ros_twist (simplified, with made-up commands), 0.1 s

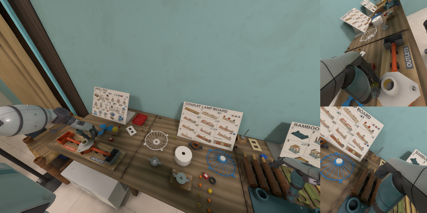R 493 -430 991, -7 -1 -100, 100 0 -7, 119, tips 21 -14 152, 30 130 154, 6 130 154. L 430 698 880, 2 1 -100, -49 87 0, 14, tips 24 -40 152, 34 -74 155, 9 -74 154. Base. Camera 124 29 1553, 76 27 -60, 34 -94 0

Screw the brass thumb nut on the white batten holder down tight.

right_twist: {linear: {x: 0.000, y: 0.000, z: 0.000}, angular: {x: 0.00, y: 0.00, z: 0.00}}
right_gripper: {position: 0.119}
right_thumb: {thumb_x: 0.000, thumb_y: 0.000, thumb_z: 0.000}
right_index: {index_x: 0.000, index_y: 0.000, index_z: 0.000}
right_middle: {middle_x: 0.000, middle_y: 0.000, middle_z: 0.000}
left_twist: {linear: {x: 0.000, y: 0.000, z: 0.000}, angular: {x: -0.01, y: 0.01, z: -1.69}}
left_gripper: {position: 0.000}
left_thumb: {thumb_x: -0.003, thumb_y: -0.027, thumb_z: -0.010}
left_index: {index_x: -0.003, index_y: 0.020, index_z: -0.014}
left_middle: {middle_x: -0.004, middle_y: 0.011, middle_z: -0.006}
cmd_vel: {linear: {x: 0.000, y: 0.000}, angular: {z: 0.00}}
